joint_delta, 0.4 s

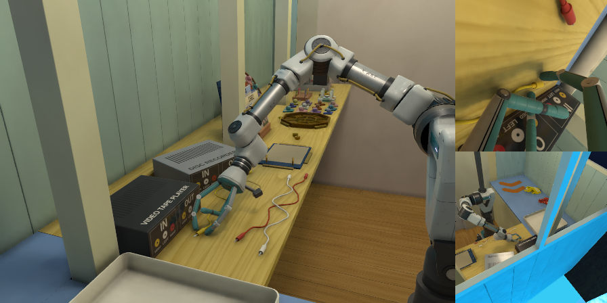R joints 124 16 -139 95 -147 -14 -102, 616 132 1, 23 78 -58, 16 56 81, 52, tips 0 52 156, 20 11 200, -20 11 200. Torso joints 302. Camera 237 888 553, 35 -87 -36, -93 -36 -3

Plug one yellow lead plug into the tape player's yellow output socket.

R500500500499500499500474t500500501i487492500m513492500
